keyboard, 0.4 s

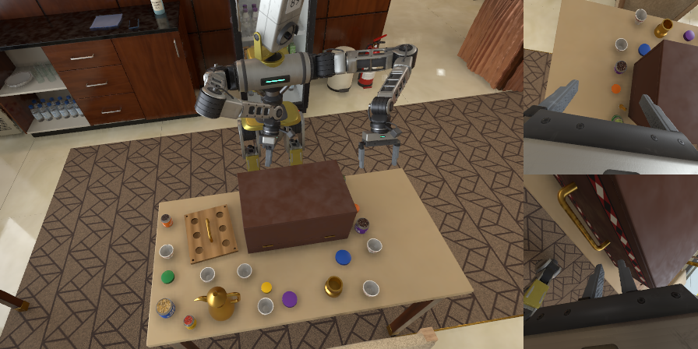R -15 925 831, -12 87 -48, -15 -49 -86, 26. L 389 847 739, 3 87 -49, -100 0 -7, 110. Base. Camera 1105, -4 77 64, 100 5 0

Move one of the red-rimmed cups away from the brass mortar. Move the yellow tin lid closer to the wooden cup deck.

R> a48 r41 s22 i4 e14 l7
